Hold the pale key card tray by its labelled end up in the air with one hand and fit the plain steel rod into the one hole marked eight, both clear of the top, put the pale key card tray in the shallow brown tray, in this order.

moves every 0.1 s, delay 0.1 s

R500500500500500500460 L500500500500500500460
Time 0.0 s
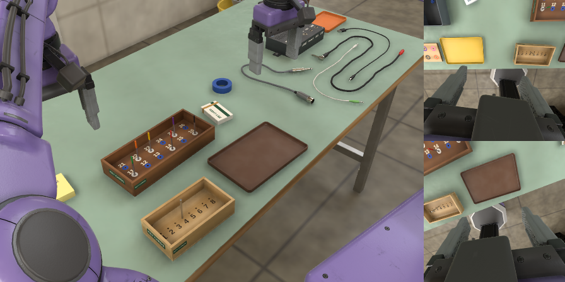C541 R535615446500600500582500558094e596556388 L445601372500600500582500558094e466568293

R497502496500499500460 L501503499501500500460
R491506490501498501460 L503509498502499501460
R482513480502497502468 L506517497503498501471
R473518471503495503500 L508525496504497502500
R465523463504494503500 L511533494506496502500
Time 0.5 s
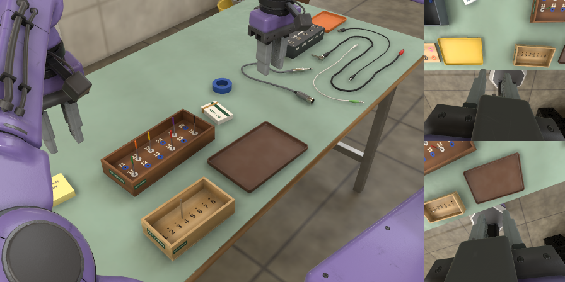C541 R532617442499600501581500559030e596556386 L446605371499600502581500559030e465569291

R460527459504493504500 L514539493508495503500e486519469
R457529456505492505500 L516544493509495503500e484523467
R456530455505492505500 L516546493510494504500e485525468
R457530454505492505500e485503490 L516548493510494504500e486527469
R457531454505492505500e488506501 L515549493511493504500e484534471
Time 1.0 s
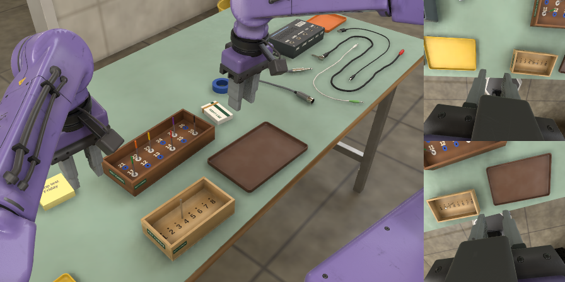C541 R515628426493599507574500567030e589556378 L451621368494599513576496564030e459576279

R457532455505491505500e489508508 L515549493510494504500e484537475
R457534456505490506500e486510509 L515549494508495503500e486535479
R459537457504491506500e480513507 L514548494506497502500e489529485
R461541458503494504500e475518508 L513548494e492523490
R465543462e472522510 L511545494e494519494
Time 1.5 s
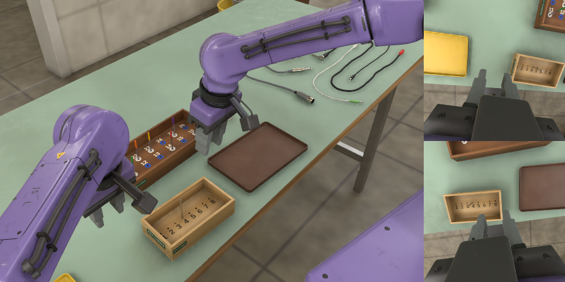C541 R498642408486598513565499576030e583559380 L457641366488596524572492569030e453589270

R470544467e471525509 L509541495e495515497
R476541474e475523508 L507534496e496512499
R482534481e480521508 L505526497e497509500
R489524488e487515508 L504517498e498506500
R494513494 L503509499e499503501
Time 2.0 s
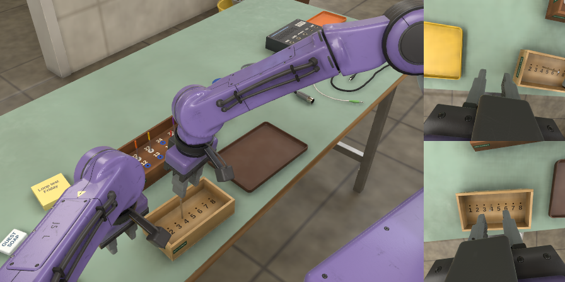C541 R487658396485598514564499577030e572568383 L460656364488596524572492569030e451595268

Le499502500
hold
L500500499
hold
L500500500
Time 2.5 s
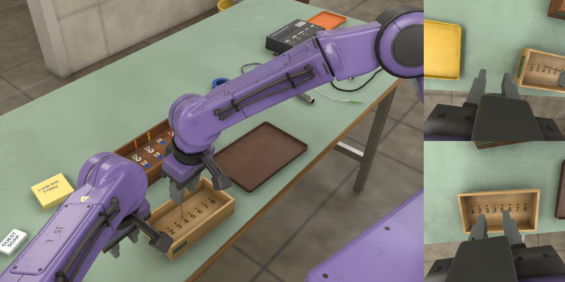C541 R486660395484598514564500577030e570570384 L460658364488596525572491569030e451596268

R500502500
R499509501e498506506
R498517501e495511511
R496522502
R496522503
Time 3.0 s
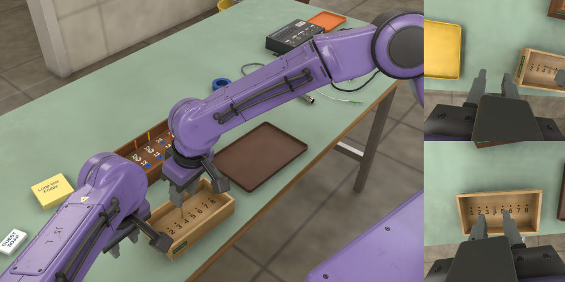C541 R486664396484598514564500577030e570572386 L460658364488596525572491569030e451596268

R497519503
R498514502e496509506
hold
hold
R500501500
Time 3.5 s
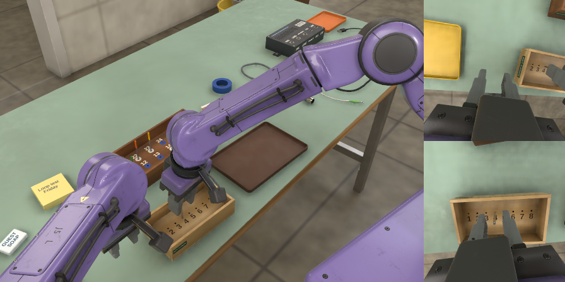C541 R485670397484598514564500577030e567576388 L460658364488596525572491569030e451596268

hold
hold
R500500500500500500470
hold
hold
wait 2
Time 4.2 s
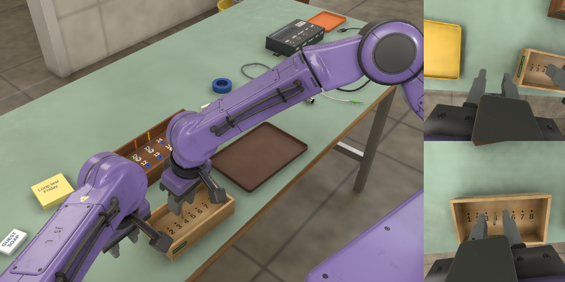C541 R485670397484598514564500577016e567576388 L460658364488596525572491569030e451596268

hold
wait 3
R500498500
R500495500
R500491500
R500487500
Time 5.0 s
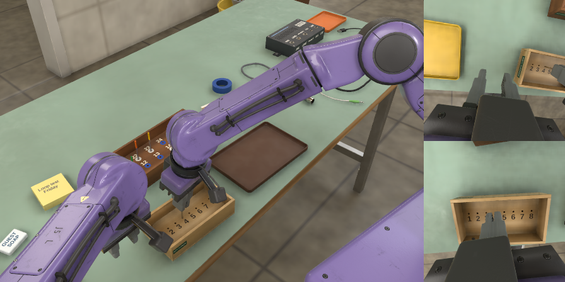C541 R484669397484598514564500577003e567576388 L460658364488596525572491569030e451596268

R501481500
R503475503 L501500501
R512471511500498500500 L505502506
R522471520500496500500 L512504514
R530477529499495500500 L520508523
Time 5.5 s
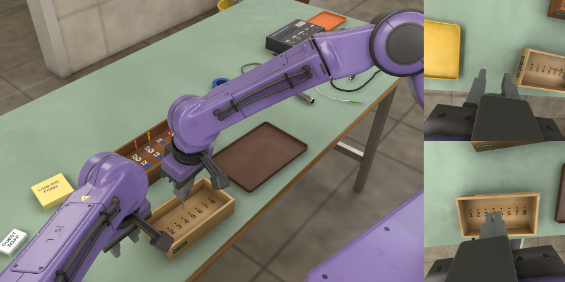C541 R486661398484598514563500577003e570573388 L461658364488596525572491569030e451596269

R534485532499494500500e535488525 L526511531
R531492530e531492523 L529515534500500500500
R524495523500496499500e524495518 L528517533
R515497514 L523518527
L517516519
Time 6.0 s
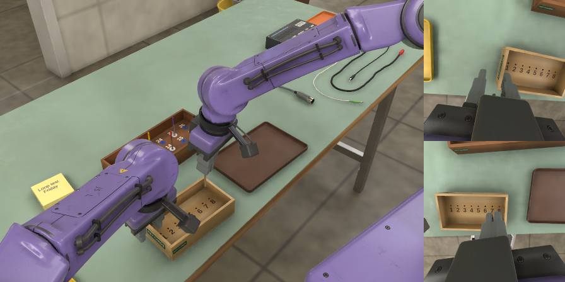C541 R498655409483598512558501581003e583568397 L471663376488596524572492569030e452587285

L510511511
hold
hold
hold
L500501500
L498509502
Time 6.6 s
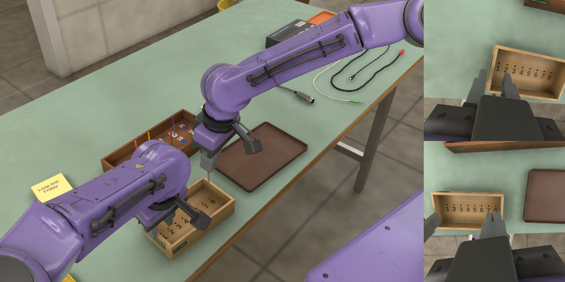C541 R499655410483598512558500582003e585567398 L474667380488596524572492569030e453585293

L496518504e496510507
L495526505
L494528505
L495525504
L497520503
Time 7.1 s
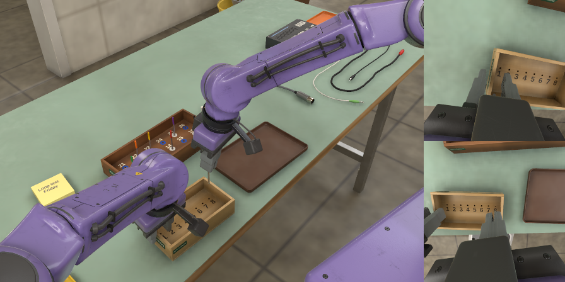C541 R499655410483598512558500582003e585568398 L473674382488596524572492569030e452588296

L498512502
hold
hold
hold
hold
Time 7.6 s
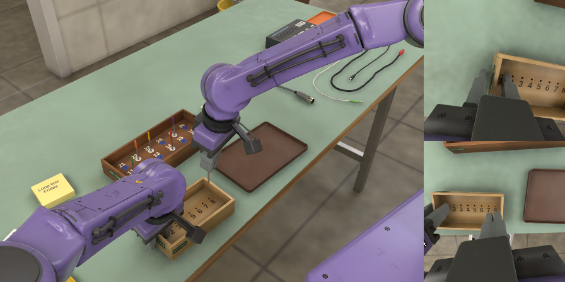C541 R499655410483598512558500582003e585568398 L472679382488596524572491569030e451590298

L500499500500500500470
hold
hold
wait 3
R500497500 L501496500
R500491500 L501490500
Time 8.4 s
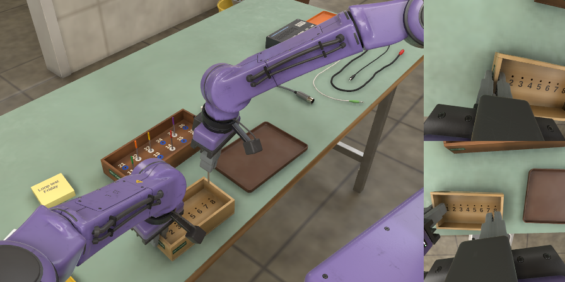C541 R499655410483598512558500582003e585568398 L472679382488596524572492569010e452589298

R501481501 L501479501
R502472501 L502468502e502492490
R504467504 L504459505
R508467508 L507454510
R511473513 L510456514500502499500
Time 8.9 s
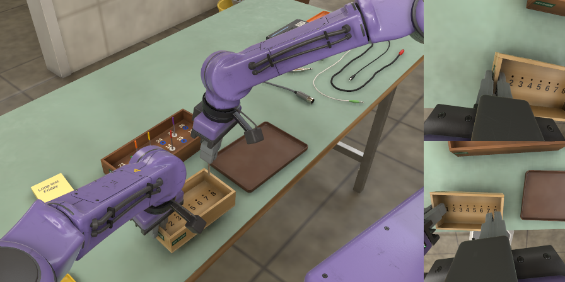C541 R500648411483598512558500582003e587565397 L472670383488596524572492569010e452587296

R514482516 L513462518
R515490516500500500500 L513469518500503499500
R513495514 L511477516e507493511
R510498510 L508484512501502500500
hold
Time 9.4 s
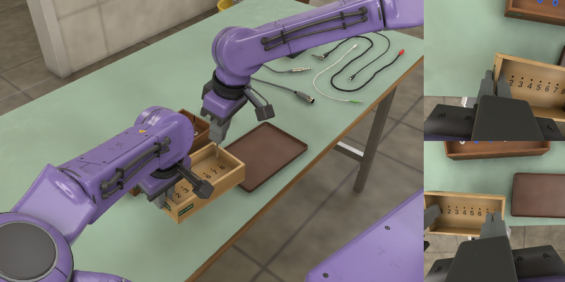C541 R505640416483598512558500582003e594563398 L477656389489596524574492567010e457580299

hold
hold
L501499500501500499500
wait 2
R501503499
R501507498
